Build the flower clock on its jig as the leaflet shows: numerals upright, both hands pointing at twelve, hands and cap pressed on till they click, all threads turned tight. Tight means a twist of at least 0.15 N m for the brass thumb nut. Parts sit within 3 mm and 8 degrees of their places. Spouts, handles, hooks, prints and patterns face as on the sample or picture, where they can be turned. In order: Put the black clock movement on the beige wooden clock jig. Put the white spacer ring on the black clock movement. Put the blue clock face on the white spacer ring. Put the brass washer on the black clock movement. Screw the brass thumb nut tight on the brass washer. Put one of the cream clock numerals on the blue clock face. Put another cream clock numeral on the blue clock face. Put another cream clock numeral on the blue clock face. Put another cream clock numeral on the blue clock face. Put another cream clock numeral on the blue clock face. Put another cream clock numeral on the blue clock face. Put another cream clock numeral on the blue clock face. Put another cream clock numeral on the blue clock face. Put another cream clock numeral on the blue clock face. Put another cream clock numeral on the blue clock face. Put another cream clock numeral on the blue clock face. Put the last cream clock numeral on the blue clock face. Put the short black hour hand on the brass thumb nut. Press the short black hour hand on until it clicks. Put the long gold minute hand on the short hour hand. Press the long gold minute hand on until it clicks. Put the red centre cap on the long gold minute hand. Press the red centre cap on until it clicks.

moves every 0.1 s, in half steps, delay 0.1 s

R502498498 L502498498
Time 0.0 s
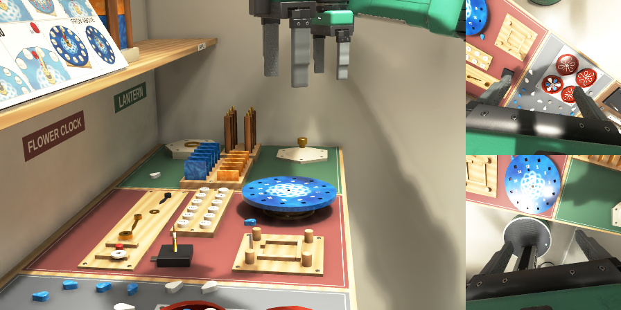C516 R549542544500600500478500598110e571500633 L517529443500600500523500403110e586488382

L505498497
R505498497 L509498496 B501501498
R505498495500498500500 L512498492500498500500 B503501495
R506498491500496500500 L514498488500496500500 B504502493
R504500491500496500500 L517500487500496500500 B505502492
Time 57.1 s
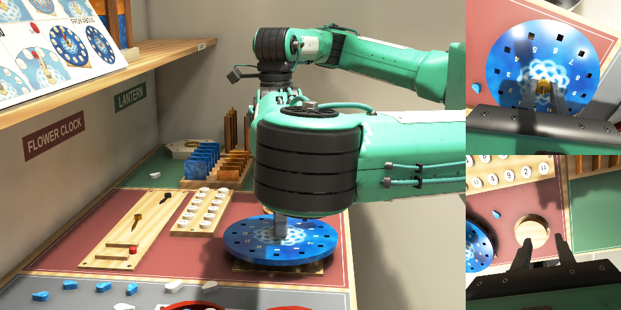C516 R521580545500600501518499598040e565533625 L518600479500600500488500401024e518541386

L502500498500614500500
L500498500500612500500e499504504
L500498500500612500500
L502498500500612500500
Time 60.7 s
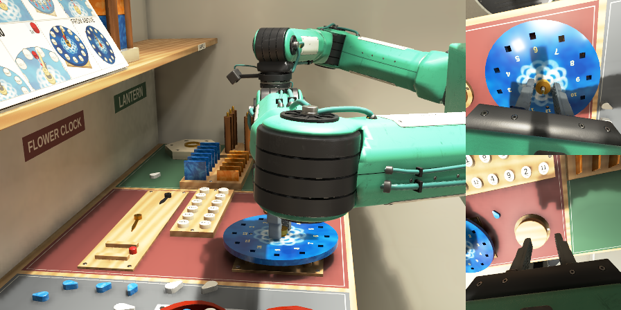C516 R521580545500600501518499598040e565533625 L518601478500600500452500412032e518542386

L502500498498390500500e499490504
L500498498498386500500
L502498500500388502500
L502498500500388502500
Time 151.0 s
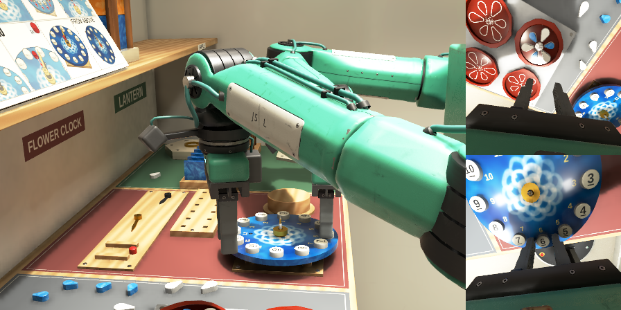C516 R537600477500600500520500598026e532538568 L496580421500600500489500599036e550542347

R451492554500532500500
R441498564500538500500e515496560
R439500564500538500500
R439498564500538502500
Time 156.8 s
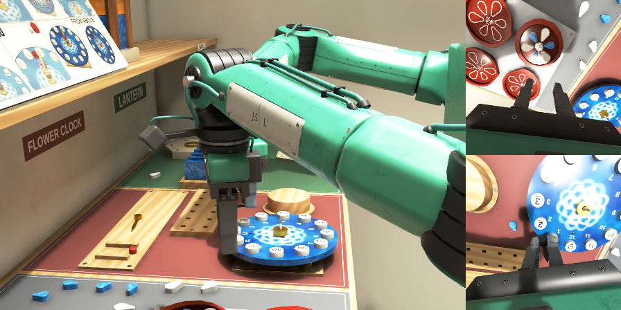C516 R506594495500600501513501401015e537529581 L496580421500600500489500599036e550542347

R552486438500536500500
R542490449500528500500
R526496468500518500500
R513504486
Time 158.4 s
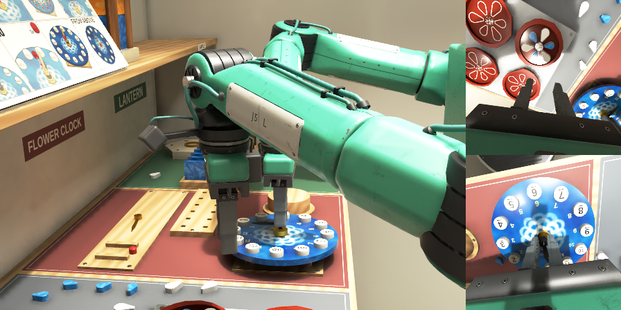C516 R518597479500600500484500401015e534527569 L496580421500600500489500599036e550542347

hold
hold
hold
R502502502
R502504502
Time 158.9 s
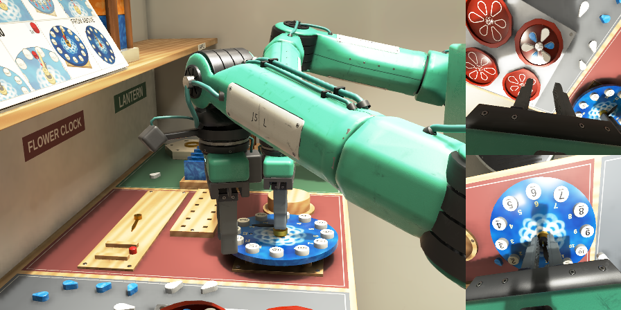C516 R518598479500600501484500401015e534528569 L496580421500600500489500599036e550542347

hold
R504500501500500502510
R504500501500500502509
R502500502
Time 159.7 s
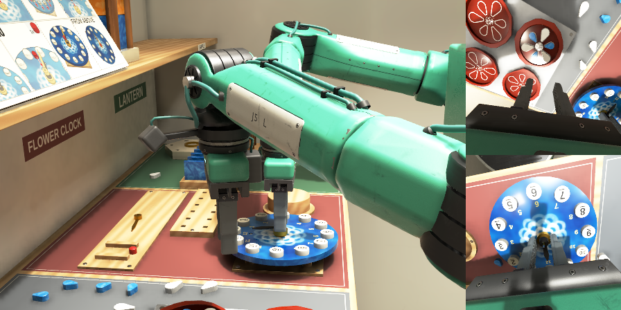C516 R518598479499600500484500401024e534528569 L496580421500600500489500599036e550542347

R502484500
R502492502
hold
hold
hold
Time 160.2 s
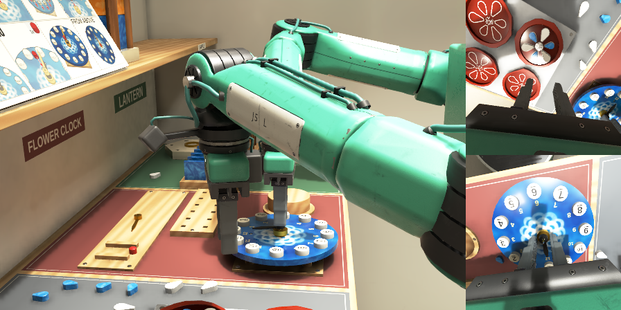C516 R518596479499600500484500401024e534527569 L496580421500600500489500599036e550542347

hold
R504498501500500500485
hold
R502498502
hold
R502502502
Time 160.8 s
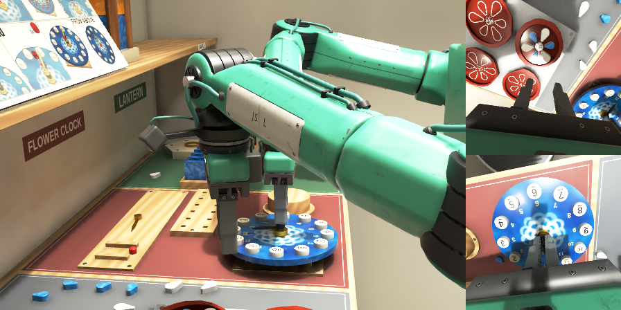C516 R518596479499600500484500401008e534527569 L496580421500600500489500599036e550542347

R502510500
R502516500
R502518502
R502526502
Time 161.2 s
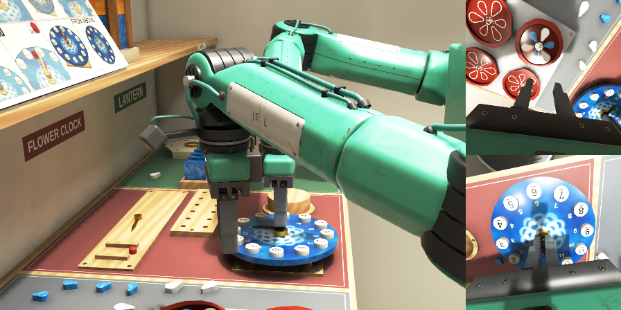C516 R518597479499600500484500401008e534527569 L496580421500600500489500599036e550542347

R502534502
R502536502
R502538502
hold
hold
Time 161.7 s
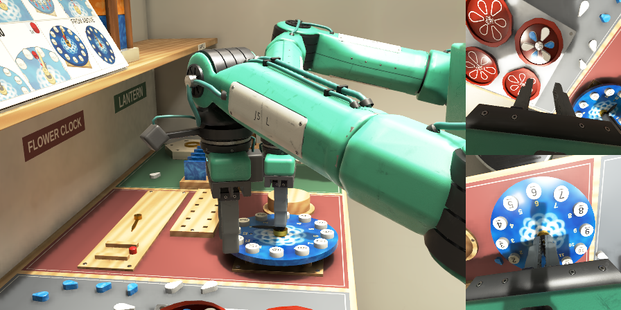C516 R518597479498600500484500401008e534528569 L497580421500600500489500599036e550542347

R502526502
R502514502
R502504502
R502490502
R500474502500498500500
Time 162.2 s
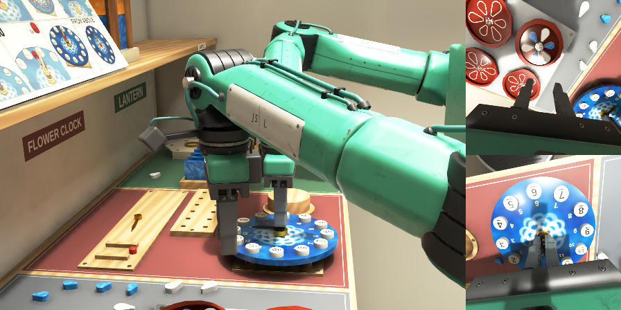C516 R518597479499600500484500401008e534528569 L496580421500600500489500599036e550542347

R497462506500494500518
R478474518500482500500
R458492531500468500500
R446504537500462500500
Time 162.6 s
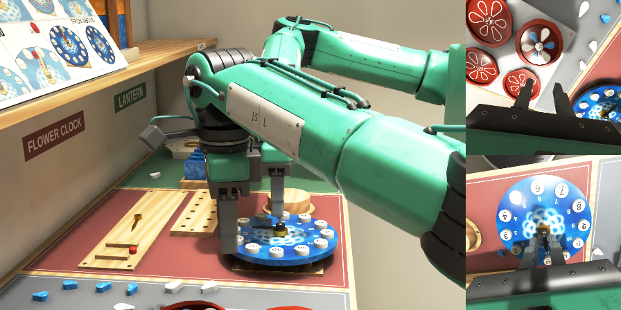C516 R515592481500600501490501400026e535526571 L496580421500600500489500599036e550542347

R446508537500462502500
R447510535500462502500
R447510535500462500500
R447510535500462500500
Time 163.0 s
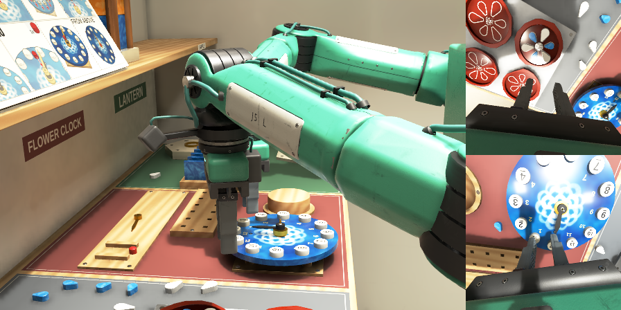C516 R503593488500600501519501402026e535530575 L496580421500600500489500599036e550542347

R447510535500462502500
R446512537500462502500
R449512535500462500500
R449510535500462500500
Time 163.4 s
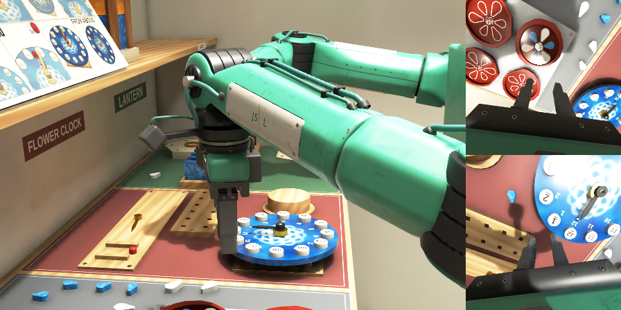C516 R492596496500600501545501411026e535534578 L496580421500600500489500599036e550542347

R447510535500462502500
R447510535500462502500
R447510535500462500500
R449510535500462500500
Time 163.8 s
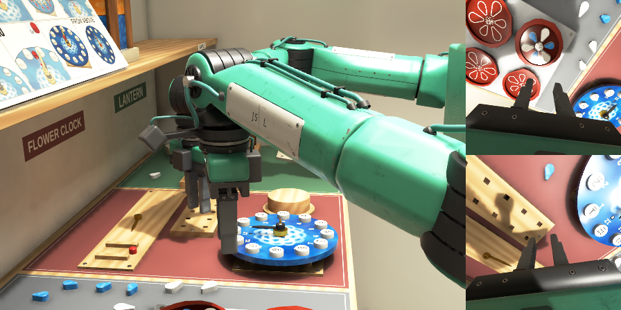C516 R480599504500600501569501427026e535538579 L496580421500600500489500599036e550542347

R447512535500462502500
R447510535500462502500
R449510535500462502500
R448510537500462502500
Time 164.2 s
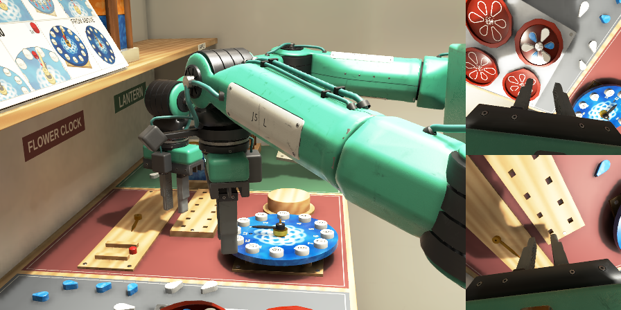C516 R468601511500600501586500450026e534541577 L496580421500600500489500599036e550542347

R446512537500460502500
R447510535500462500500
R449510535500462500500
R456510530500466502500
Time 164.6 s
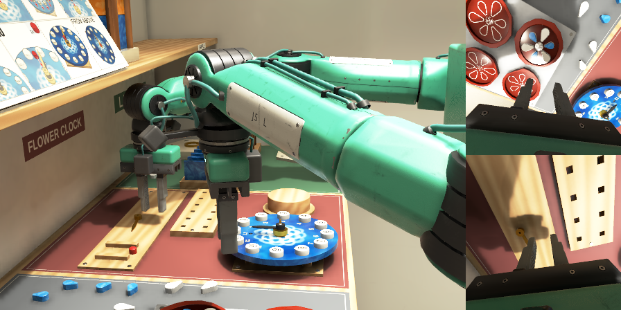C516 R456604519500600501597500476026e532544572 L496580421500600500489500599036e550542347

R465508526502472502500
R481506515502486502500
R495506505
hold
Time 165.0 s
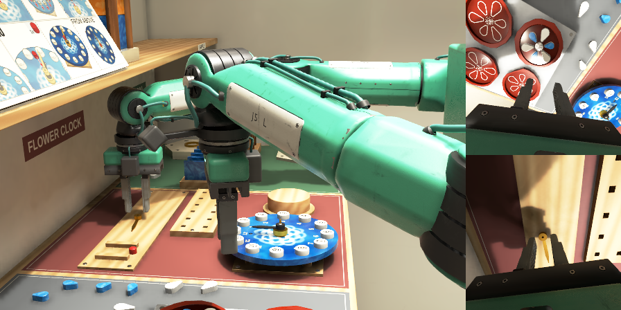C516 R449606524500600501600500495026e531547567 L496580421500600500489500599036e550542347

hold
hold
R504510503
R503520505
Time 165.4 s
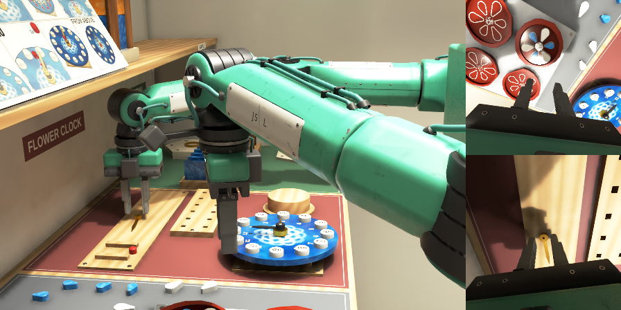C516 R448607524499600501600501495026e531547567 L496580421500600500489500599036e550542347

R503518505
hold
hold
R504496501500498500474
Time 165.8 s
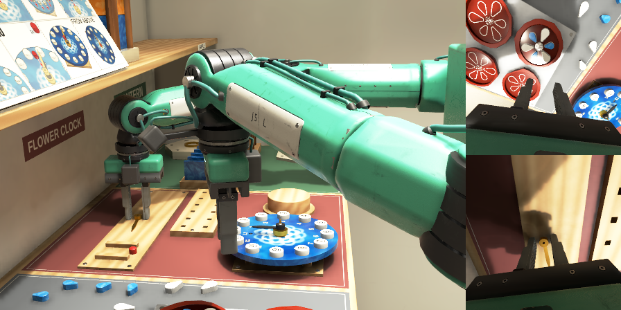C516 R448610524499600501600501495026e531549567 L496580421500600500489500599036e550542347

hold
hold
hold
R504494501
R509484498500506500500
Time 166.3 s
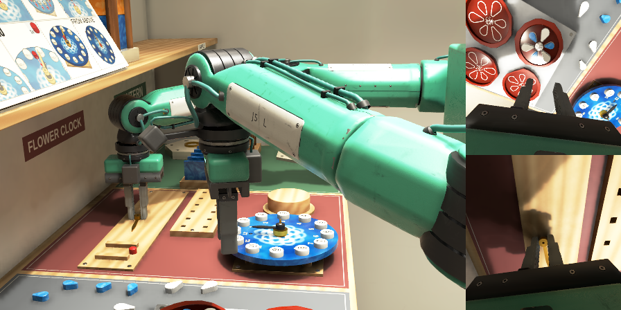C516 R448610524500600501600500496015e531549567 L496580421500600500489500599036e550542347

R518472493500512500500
R536474482500522500500
R550482471498532500500
R557486468498536500500
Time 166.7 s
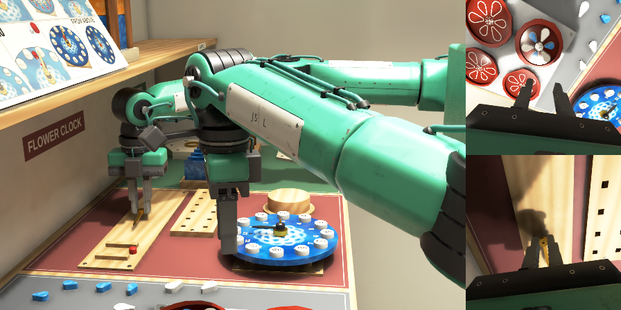C516 R452606522500600501599501487015e532546570 L496580421500600500489500599036e550542347

R557484468500536498500e507480518
R557486468500538498500
R557486466500538500500
R557486466500538500500
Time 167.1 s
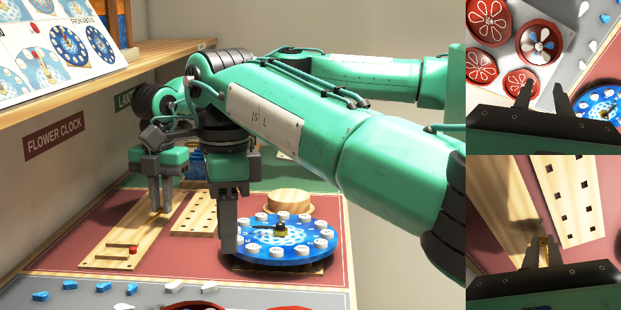C516 R462604516500600501593501464015e533542576 L496580421500600500489500599036e550542347

R554486469498538500500
R554486469498538498500
R557486468500538498500
R557486466500538500500
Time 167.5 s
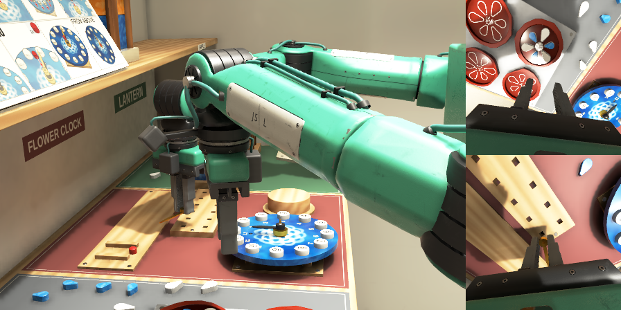C516 R475601507500600501577501436015e534539579 L496580421500600500489500599036e550542347

R557486466500538500500
R555486467500536500500
R555486467500536500500
R557486468500538500500
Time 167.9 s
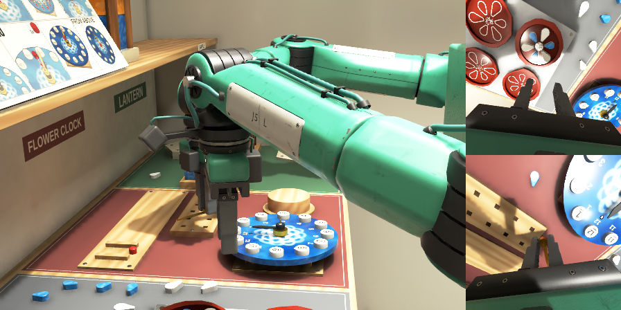C516 R487598499499600501556501417015e535535578 L496580421500600500489500599036e550542347

R557486468500538500500
R555486467500538500500
R555484467498538500500
R557486468498538498500
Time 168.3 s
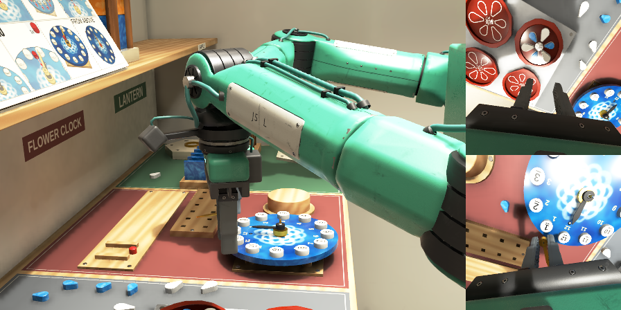C516 R498595492499600501531501405015e535532577 L496580421500600500489500599036e550542347

R557486468500538498500
R555486467500538500500
R555488467500536500500
R550490473500534500500
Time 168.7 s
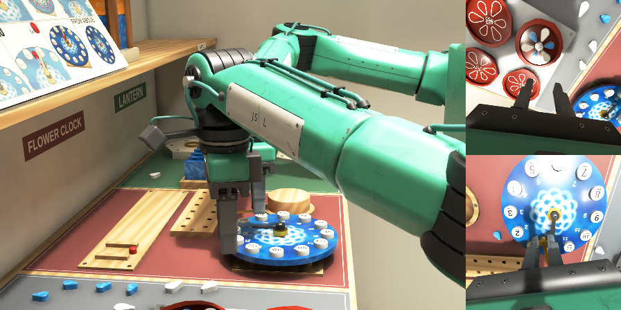C516 R510593484500600501503501400015e535528573 L496580421500600500489500599036e550542347

R540494479500528500500
R525500488
R509504498500504500500
R502504500
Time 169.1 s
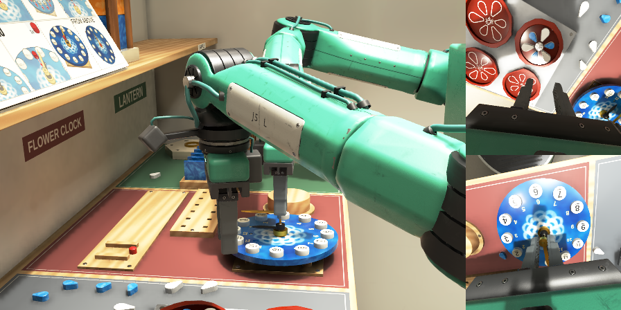C516 R518592479499600501484501401015e535526570 L496580421500600500489500599036e550542347

hold
hold
hold
R502498502500502500500
R500500502
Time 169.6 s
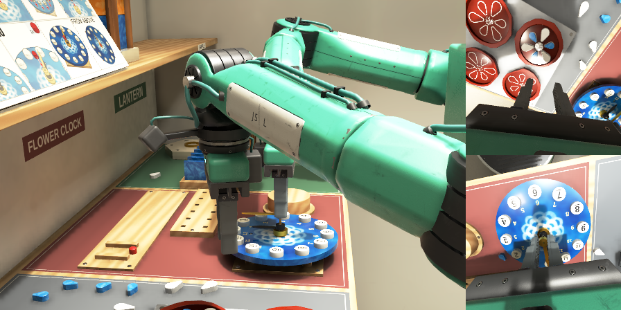C516 R518593479500600501483501401015e535526569 L496580421500600500489500599036e550542347

R500506502
R502512502
R502512502
R502508502
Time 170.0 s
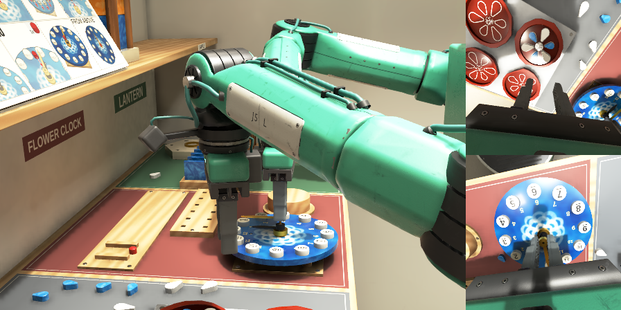C516 R518594479500600501482501402015e534527569 L496580421500600500489500599036e550542347

R502506502
hold
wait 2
R502500502
R502502502
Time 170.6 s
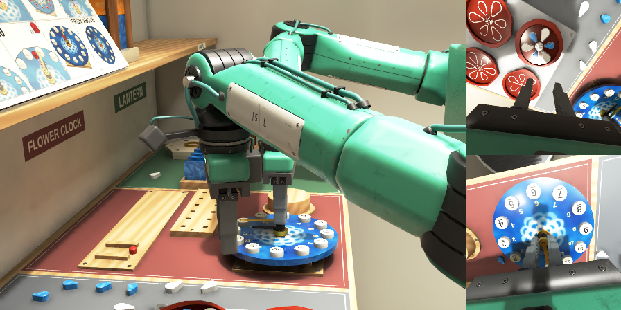C516 R518596479500600501483501402015e534528569 L496580421500600500489500599036e550542347

R502502502
R502502502500500500510
R502500502500500500509
hold
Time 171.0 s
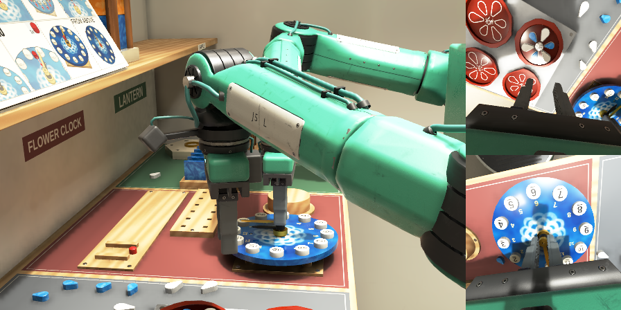C516 R518596479500600501483501402021e534528569 L496580421500600500489500599036e550542347

hold
R502496500
R502488500
R504480501
R504484501
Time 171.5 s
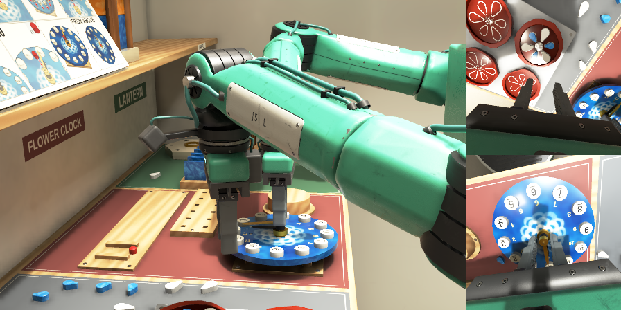C516 R517595479500600501483501402024e534528569 L496580421500600500489500599036e550542347

hold
hold
hold
R502498502500500502485
hold
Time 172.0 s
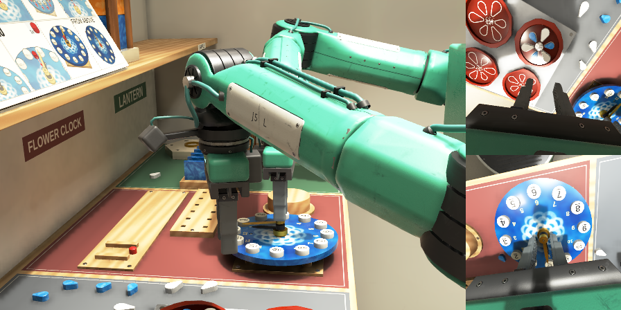C516 R518594479500600501482501402024e534527569 L496580421500600500489500599036e550542347

hold
hold
R502502500
R502510500
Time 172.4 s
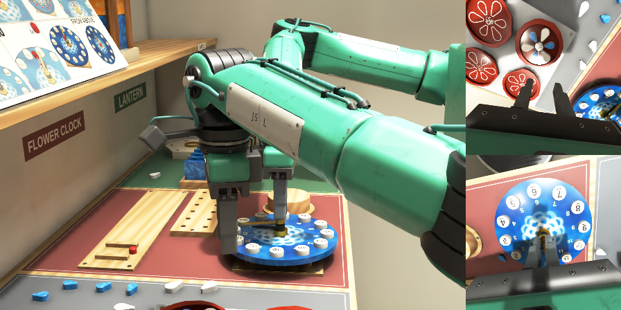C516 R518594479499600501482501402008e534526569 L496580421500600500489500599036e550542347

R502516502
R502518502
R502524502
R502532502
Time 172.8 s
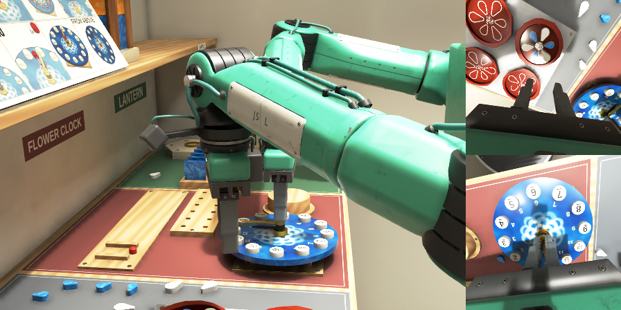C516 R518595479499600500482500402008e534527569 L496579421500600500489500599036e550542347

R502536502500500498500
hold
R502538502
hold
hold
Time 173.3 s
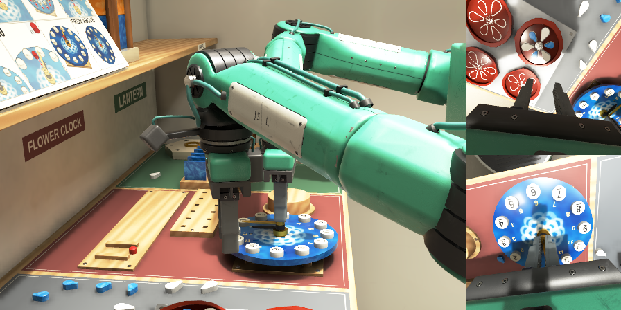C516 R518595479499600500482500402008e534528569 L496580421500600500489500599036e550542347

R502526502 L487506518500492500488
R502514502 L473516536500482500500
R502504502 L459526558500472500500
R503492505 L450532572500464500500
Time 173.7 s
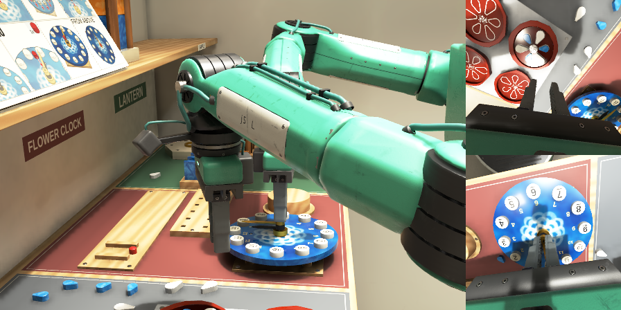C516 R518595479500600501482501402008e534528569 L492582426500600500480500598024e546542350

R504480513500496500500 L446534582500462502500e433500565
R504472523500490502532 L446536584500462502500e434500571
R505476548500480502500 L446534582500460502500e437502576
R506482568500470500500e518496566 L446536582500460502500
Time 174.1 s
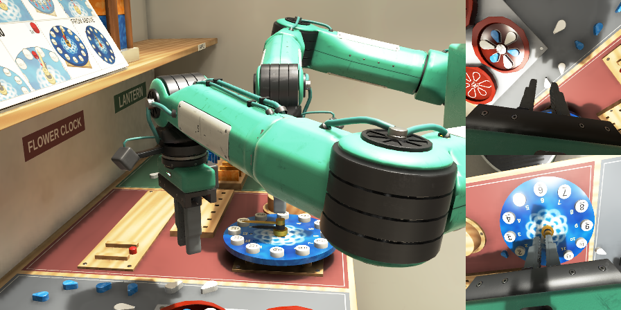C516 R518591482499600501488501401020e535526572 L480590443500600500453500588024e532542363

R506486578500464500500e522498571 L444536581500460502500
R506486578500464500500e523504571 L444536581502460502500
R508486579500464500500e527506572 L445534579502460500500
R506486578500464500500 L445528579500462500500
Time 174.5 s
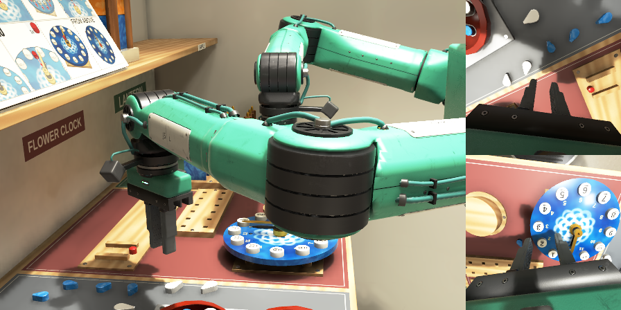C516 R519588499499600500514501401040e540525587 L468598460500600500429500570024e521544380

R506484578500464500500 L445524579500462502500
R506486578500466500500 L445520577500462502500
R506486576500466500500 L456514563500468502500
R506486576500464498500 L469512545500478502500
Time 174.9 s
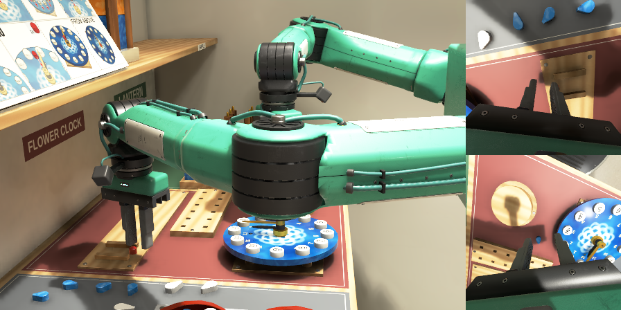C516 R520585516499600500539500408040e547526602 L456604477501600500412501548024e512547400

R506486576502464498500 L486508522502488502500
R506486576502466500500 L497506508
R507486574500466500500e547504553 L500502498
R507486574500466500500
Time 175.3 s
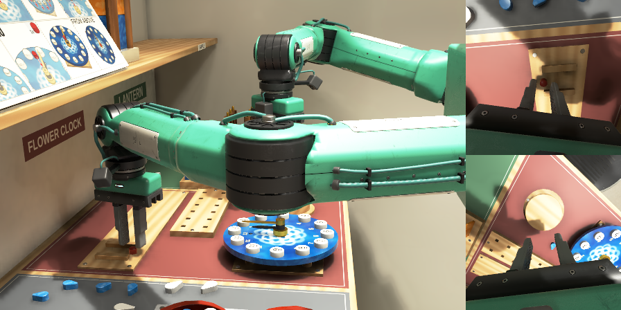C516 R521582533500600500562500421040e557529616 L453606482500600500409500541024e511549408

R505488562500470500500
R504490545500478500500
R502494523
R501498506502496500500
